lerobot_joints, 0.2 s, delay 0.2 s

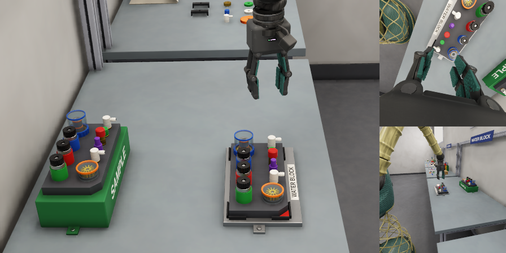R joints 151 0 13 109 -10 -43 121, 695 -108 1065, 0 0 -100, 97 -22 0, 50. Torso joints 639. Camera 1275 919 1684, -31 -80 -52, -92 39 -5
{"j1.pos": 150.7, "j2.pos": 0.1, "j3.pos": 13.2, "j4.pos": 108.6, "j5.pos": -9.6, "j6.pos": -43.0, "j7.pos": 121.4, "grip.pos": 45, "t1.pos": 639.2}

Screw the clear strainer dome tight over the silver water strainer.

{"j1.pos": 151.0, "j2.pos": 3.3, "j3.pos": 16.8, "j4.pos": 110.0, "j5.pos": -15.6, "j6.pos": -44.1, "j7.pos": 111.7, "grip.pos": 100, "t1.pos": 639.5}
